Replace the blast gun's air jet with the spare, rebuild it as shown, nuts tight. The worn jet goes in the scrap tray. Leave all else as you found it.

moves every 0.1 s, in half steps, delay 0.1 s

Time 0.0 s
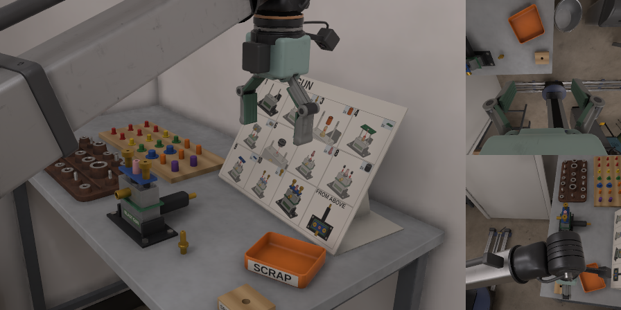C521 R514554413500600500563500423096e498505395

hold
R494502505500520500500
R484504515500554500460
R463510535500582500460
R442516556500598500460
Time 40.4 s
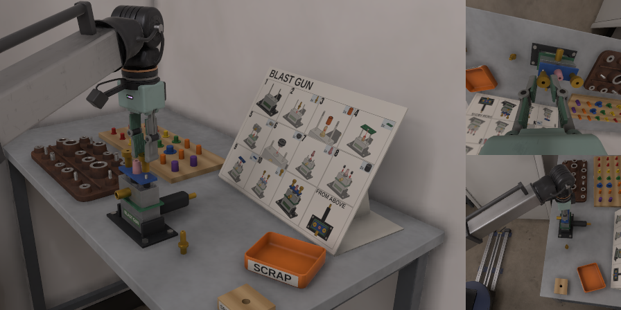C521 R458582468500600500426500568025e449529445

R526496462500636500500
R542526441500640500500
R553554427500642500500
R558570421500642500500
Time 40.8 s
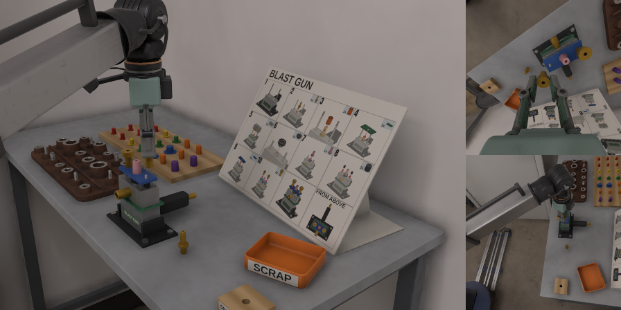C521 R461579463500600500491500600025e452527440

R557578418500642500500
R556578420500642500500
R556580420498642499500
R554584423498644499500
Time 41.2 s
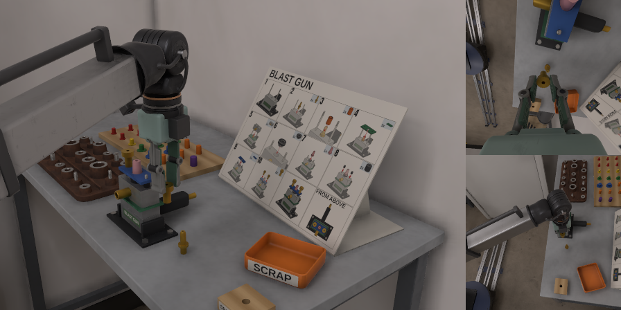C521 R471592450500600500567500575025e460538427

R553588427500644500500
R547590435500638500500
R534582455500614500500
R518570473500582500500
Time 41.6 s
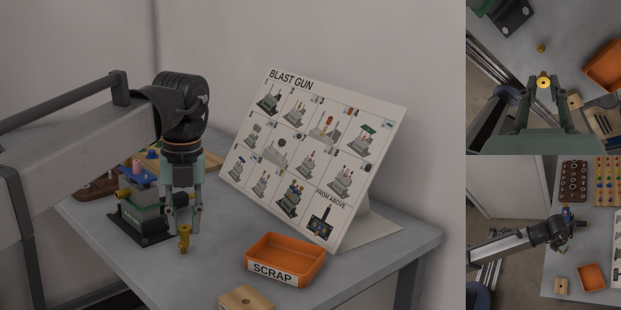C521 R480606437500600500600500502025e467551415

R507550490500546500500
R502532497500522500500
R501514498
hold
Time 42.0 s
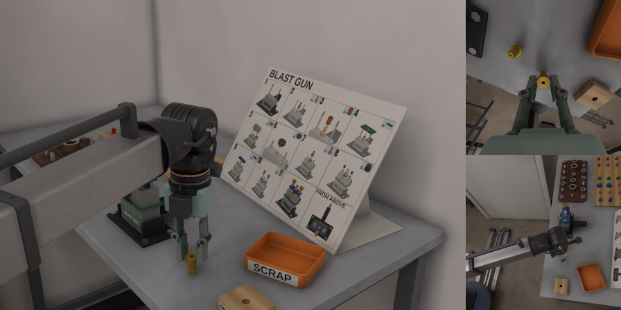C521 R482616434500600500594500465025e469560412

hold
R500504500500500500514
hold
hold
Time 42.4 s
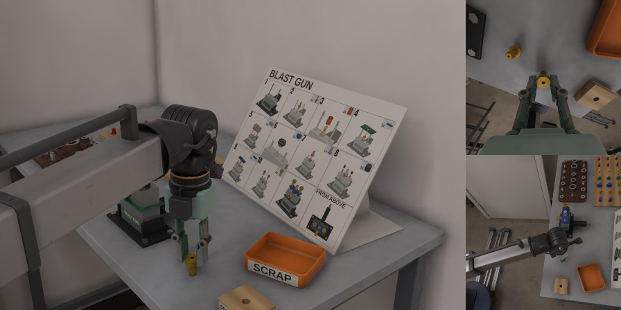C521 R482617434500600500593500464026e469561412

hold
hold
hold
R500486500
R499468502500506500500
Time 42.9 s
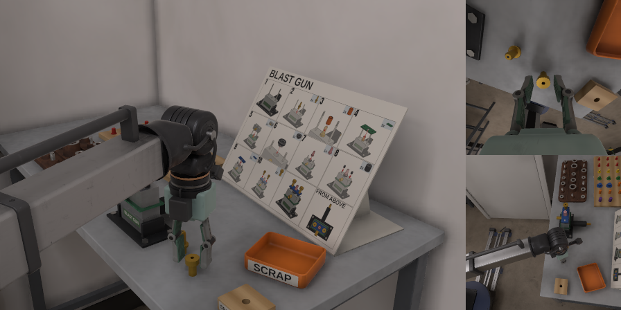C521 R482617434500600500593500464039e469561412

R490446513500538500500
R479430527500576500497
R461422551500608500500
R448422571500620500500
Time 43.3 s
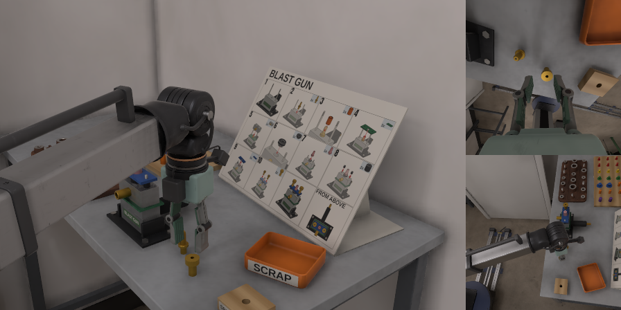C521 R480608436500600500581500442039e468555414

R436424584500624500500
R434430590500624500500
R430432592500626500500
R430434592500626500500
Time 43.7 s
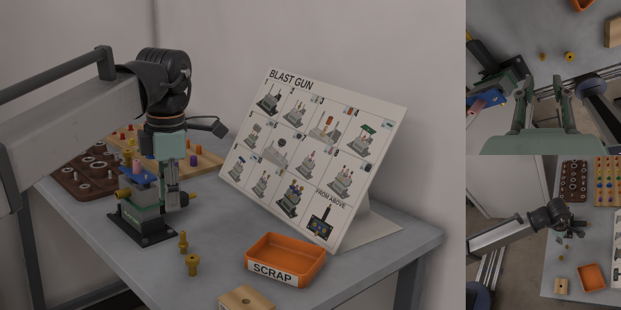C521 R470595450501600500524500403036e460543426

R430436595502626501500
R429438597502624501500
R429442597502624501500
R427446596500624500500
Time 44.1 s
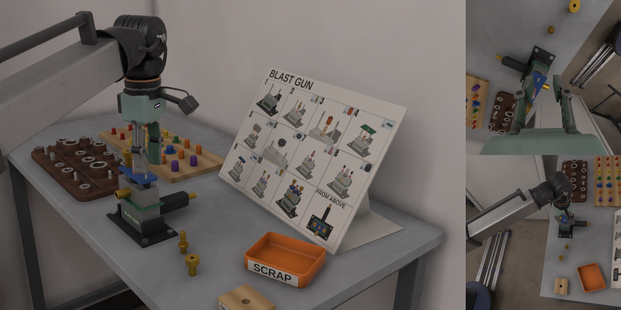C521 R458585466500600500454500411036e450533441

R436460584500626500500
R448482569500624500500
R467516547502620501500
R481540525502610501500
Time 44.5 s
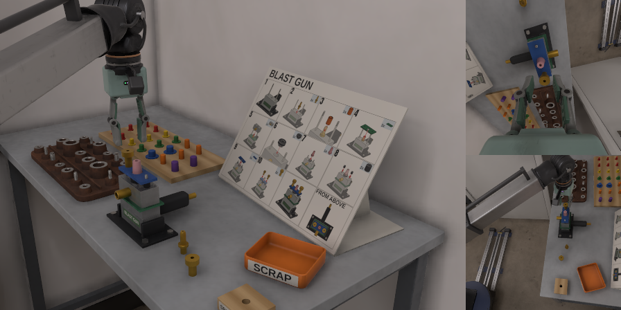C521 R448579480501600500407500464036e441526456

R492546511502576501500
R498538503500540500500
R499522502500514500500
R500510500500504500464
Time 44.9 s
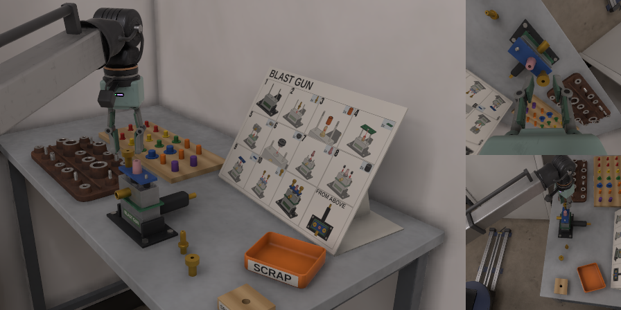C521 R446585482500600500400500505036e439532459

R500504500
hold
hold
hold
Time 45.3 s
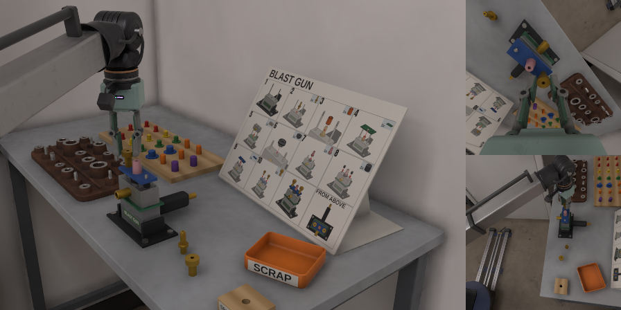C521 R446586482500600500400500506025e439533459

hold
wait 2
R500500500500450500500
R500500500500400500500
R500500500500360500500
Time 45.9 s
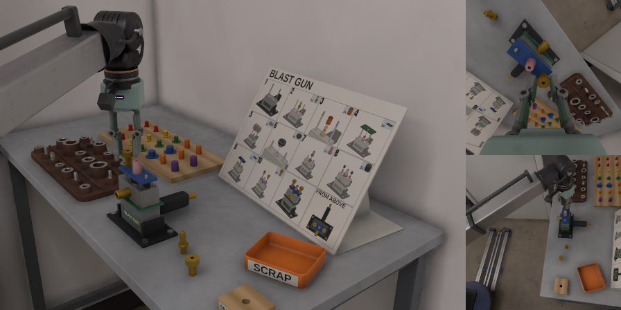C521 R447586482500600500400500501024e439533459

R500500500500348500500
R497500500500346500500
R497500500500346500500
R497500500500346500500
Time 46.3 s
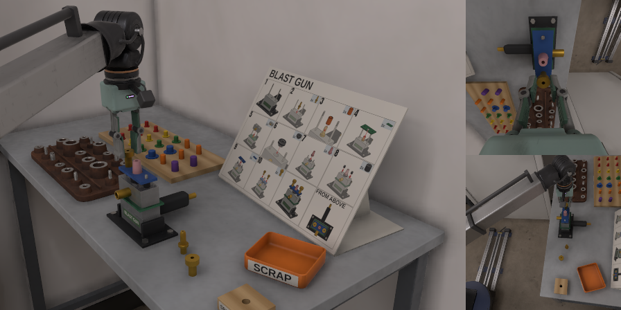C521 R447586482500600500431500427024e439533459

R498500499500346500500
R498500499500344500500
R497500498500344500500
R497500498500344500500
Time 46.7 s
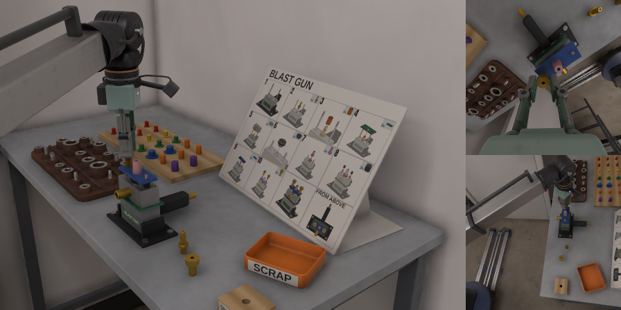C521 R447586482500600500513500401024e439533459

R497500498500346500500
R497500498500346500500
R497500498498346499500
R498500496498346499500
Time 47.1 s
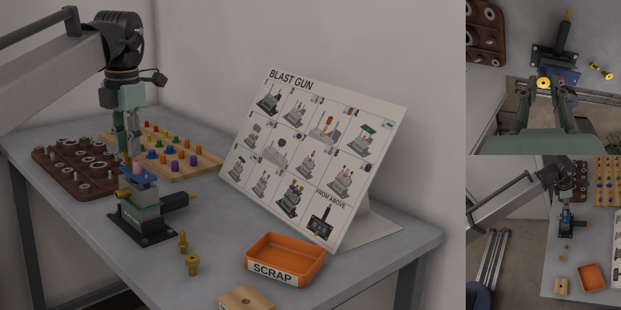C521 R447586482500600501586500448024e439533459

R498500496498346499500
R498500496498346499500
R500500497498344499500
R500500497498344499500
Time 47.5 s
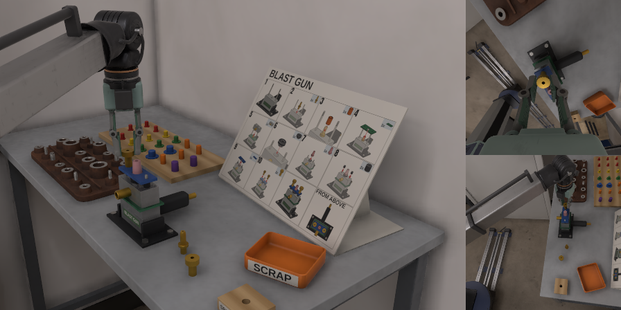C521 R446586483500600501594500534024e439533459

R500500497498344499500
R500500497500346500500
R500500497500346500500
R501500498500346500500
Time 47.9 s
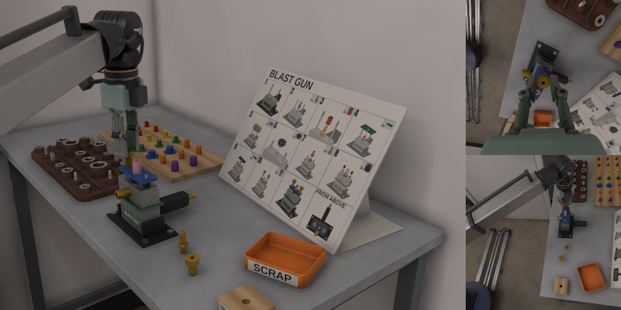C521 R446586482500600500532500595024e439533459

R501500498500346500500
R501500498500346500500
R501500498500354500510
R500500500500394500500
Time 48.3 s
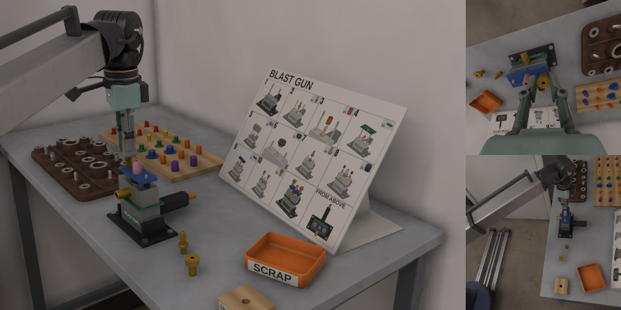C521 R446586482500600500447500585024e439533459

hold
R500500500500480500500
R500500500500504500500
R500500500500548500500
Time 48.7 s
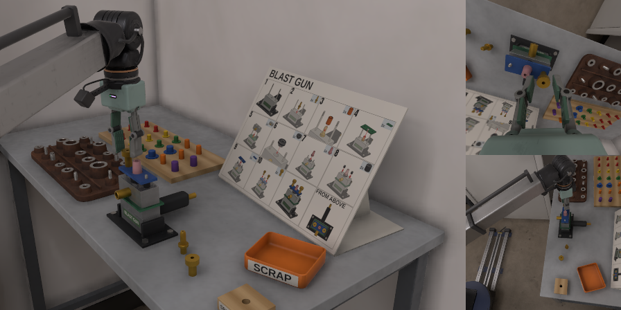C521 R446586482500600500415500552035e439533459

R500500500500598500500
R500500500500634500500
R500500500500650500500
R500500500500654500500
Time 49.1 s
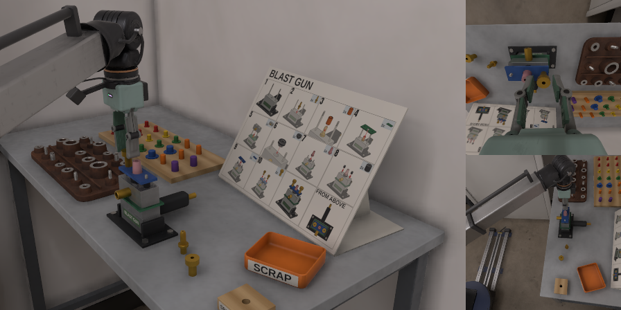C521 R446586482500600500444500583035e439533459

R500500500500654500500
R500500500500654500500
R500500500500654500500
R500500500500654500500
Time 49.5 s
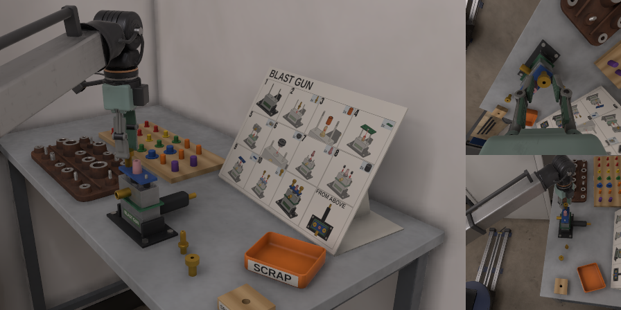C521 R446586482500600500529500596035e439533458

R500500500500654500500
R500500500500654500500
R500500500500654500500
R500500500500654500500
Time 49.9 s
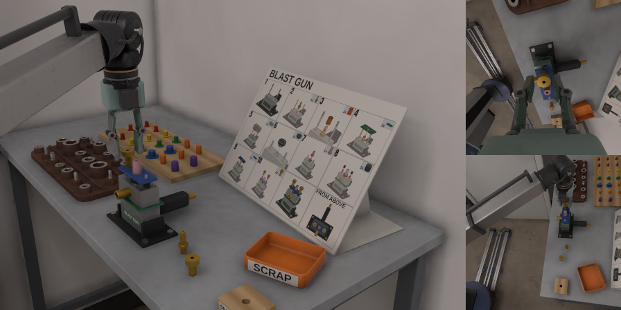C521 R446586482500600500592500538035e439533458

R500500500500654500500
R500500500500654500500
R500500500500654500500
R500500500500654500500
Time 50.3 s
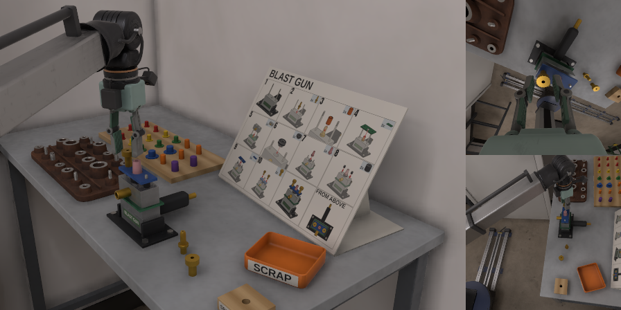C521 R446586482500600500588500452035e439533458

R500500500500654500500
R500500500500654500500
R500500500500654500500
R500500500500654500500
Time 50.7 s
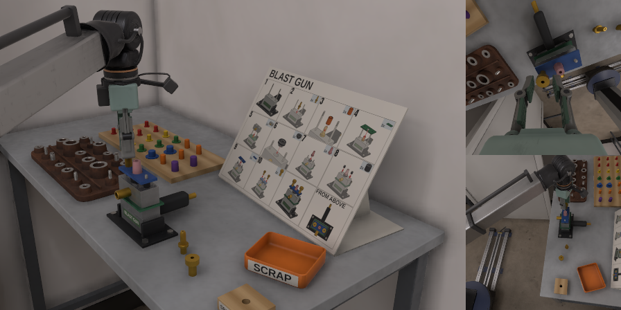C521 R446586482500600500518500402035e439533459

R500500500502654501500
R500500500502654501500
R500500500500646500500
R500500500500606500500
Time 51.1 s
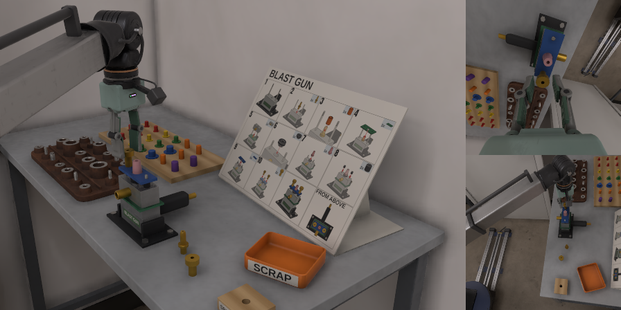C521 R446586482500600500435500424035e439533458

hold
hold
R500500500500504500500
hold
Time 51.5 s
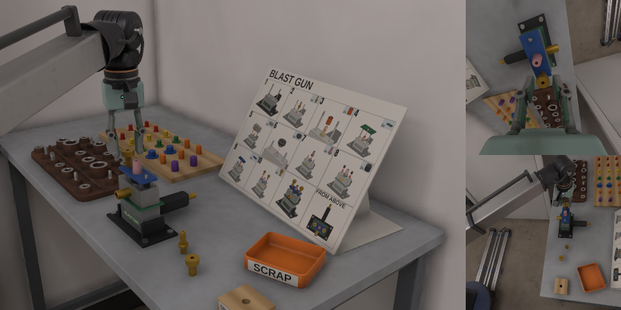C521 R446586482500600500408500461035e439533458

hold
R500500500500500500466
hold
hold
hold
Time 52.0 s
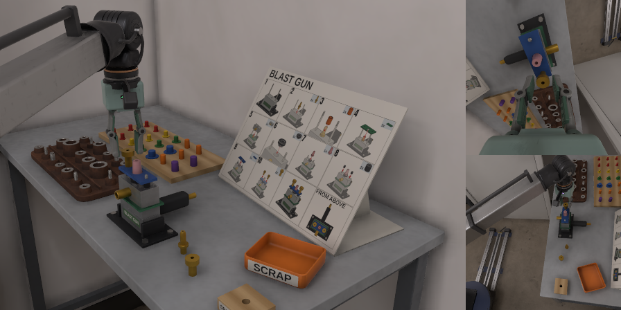C521 R446586482500600500408500461029e439533458

hold
hold
R500500500500474500500
R500500500500426500500
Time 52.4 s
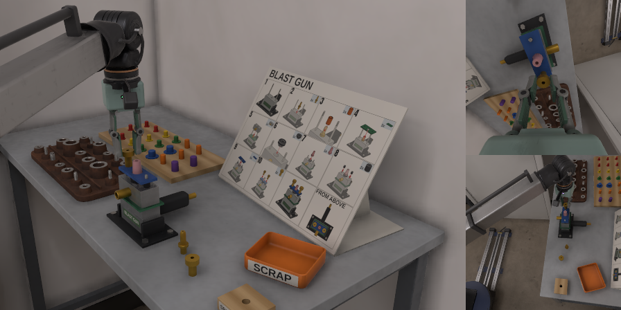C521 R447586482500600500408500461025e439533458

R500500500500382500500
R499500502500356500500
R497500500500348500500
R497500500500346500500
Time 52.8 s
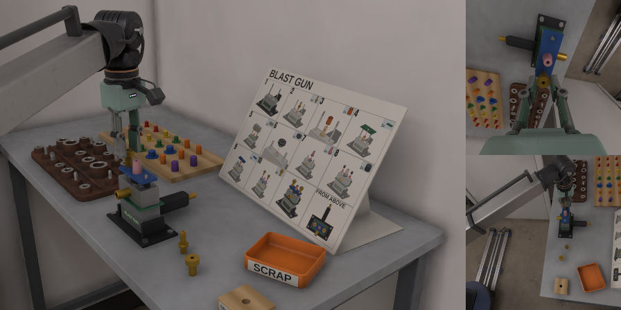C521 R447586482500600500450500414025e439533458

R498500499500346500500
R498500499500346500500
R498500499500346500500
R498500499500344500500
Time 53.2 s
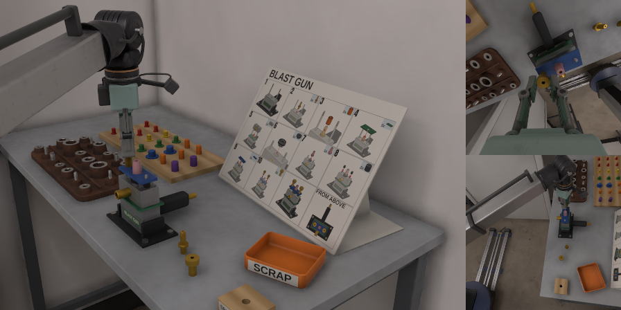C521 R447586482500600500535500406025e439533459

R498500499498344499500
R498500499498346499500
R498500499498346499500
R498500499498346499500
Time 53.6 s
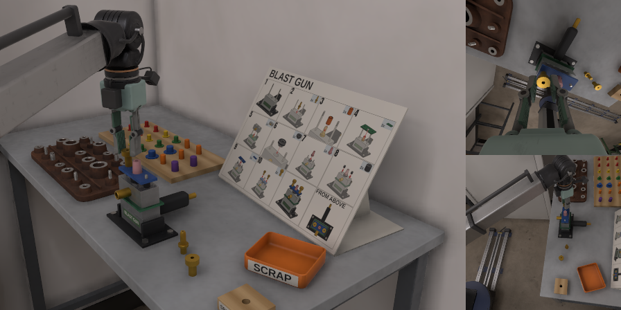C521 R447586482500600500595500469025e439533459

R500500497500346500500
R500500497500346500500
R500500497500346500500
R500500497500346500500
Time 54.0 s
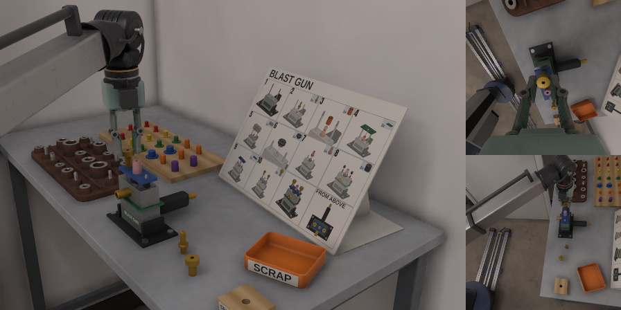C521 R446586482500600500584500554025e439533459

R500500497500346500500
R501500498500346500500
R501500498500346500500
R501500498500344500500
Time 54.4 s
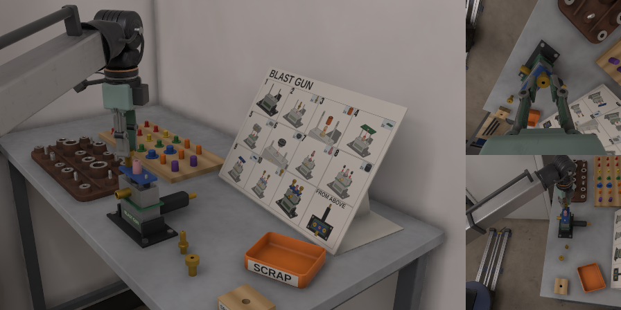C521 R446586482500600500511500599025e439533459

R501500498500344500500
R500500500500346500500
R500500500500372500510
R500500500500420500500
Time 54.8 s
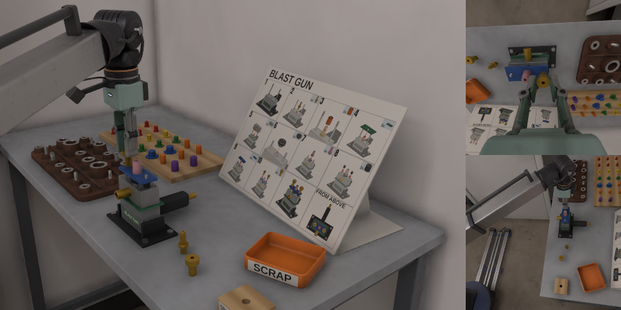C521 R446586482500600500430500571025e439533459

hold
hold
R500500500500524500500
R500500500500574500500
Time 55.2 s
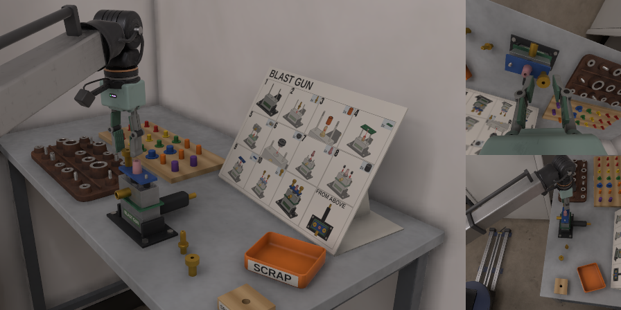C521 R446586482500600500415500552035e439533459

R500500500500618500500
R500500500500644500500
R500500500500652500500
R500500500500654500500
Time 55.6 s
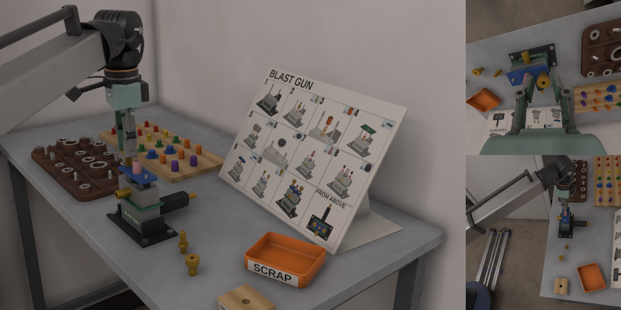C521 R446586482500600500463500593035e439533459

R500500500500654500500
R500500500500654500500
R500500500500654500500
R500500500500654500500
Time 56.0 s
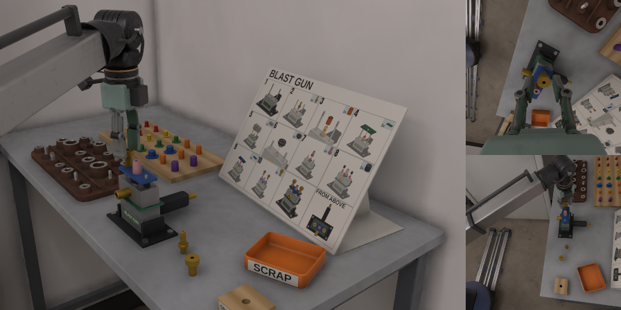C521 R446586482500600500549500587035e439533459

R500500500500654500500
R500500500500654500500
R500500500500654500500
R500500500500654500500
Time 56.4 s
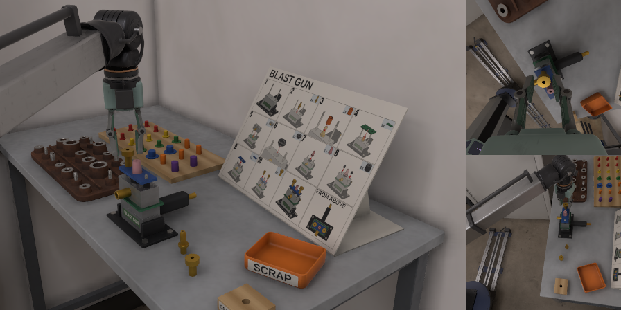C521 R446586482500600500599500517035e439533458

R500500500500654500500
R500500500500654500500
R500500500500654500500
R500500500500654500500
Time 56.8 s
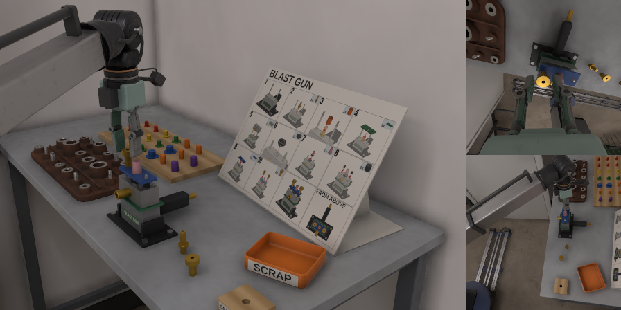C521 R446586482500600500575500434035e439533458

R500500500500654500500
R500500500500654500500
R500500500500654500500
R500500500500656500500
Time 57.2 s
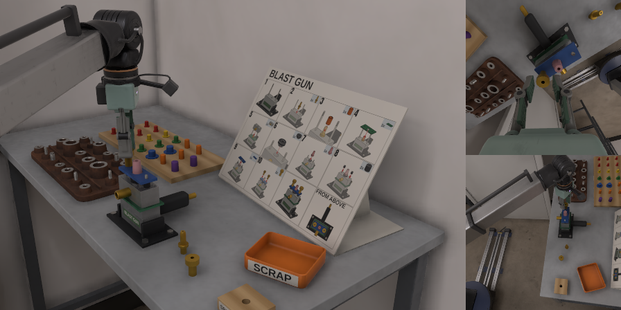C521 R446586482500600500496500400035e439533459

R500500500500656500500
R500500500500654500500
R500500500500628500500
R500500500500580500500
